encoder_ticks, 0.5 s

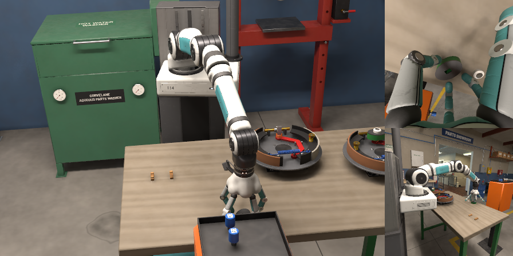R joints -20 69 47 0 64 -50, 740 252 34, 0 0 -100, 33 94 0, 59, tips 0 -38 146, 113 -37 129, 23 30 146, -22 31 146, -111 -36 131. Torso joints 722. Base. Camera 1966 267 1006, -87 -11 -48, -11 99 -4
1817,2830,2587,2048,2774,1474,59,0,-38,146,113,-37,129,23,30,146,-22,31,146,-111,-36,131,722,0,0,2048

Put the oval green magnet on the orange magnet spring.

1818,2843,2582,2048,2766,1473,60,0,-37,146,114,-36,128,23,30,146,-22,31,146,-113,-37,129,722,0,0,2048
